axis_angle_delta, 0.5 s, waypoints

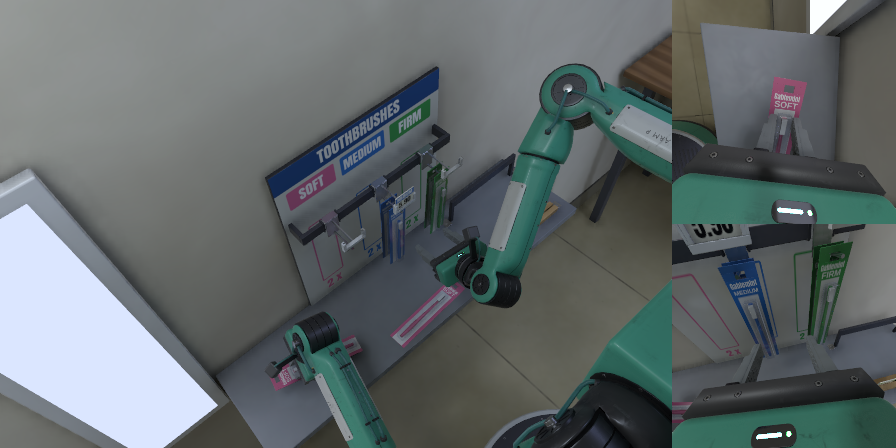R 562 21 231, 91 -14 -38, -14 -99 5, 64. L 598 410 79, 26 25 -93, 95 -21 21, 22. Base. Camera 96 508 1217, 53 -29 -80, -61 -78 -13

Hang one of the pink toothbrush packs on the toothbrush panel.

right position: -3.0 -15.5 -8.9; rotation: 0.10 0.99 0.02 31.2
left position: -3.9 -6.8 5.8; rotation: 0.66 -0.41 -0.63 32.7; gripper: 2.0
base: 0.0 0.0 0.0
